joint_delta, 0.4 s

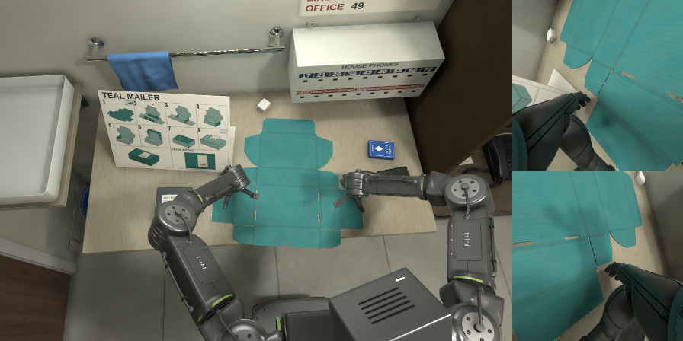R joints 82 28 -124 88 59 -59 57, 496 -174 840, -33 -39 -86, 89 19 -43, 81, tips 12 -31 89, 18 110 89, 3 111 91, -11 111 87, -26 105 70. L joints 81 34 -123 78 65 -52 40, 539 256 839, -33 39 -86, -88 19 43, 81, tips 13 31 89, 18 -110 90, 3 -111 91, -11 -111 87, -26 -106 69. Torso joints 815. Base. Camera 110 182 2052, 39 -2 -92, -7 -100 -1

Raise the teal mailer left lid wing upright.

R481500506485486508504500t499500500i500500500m500500500r500499501l500501499 L484489501477497512496500t500501500i500500500m500500500r500500501l500500500
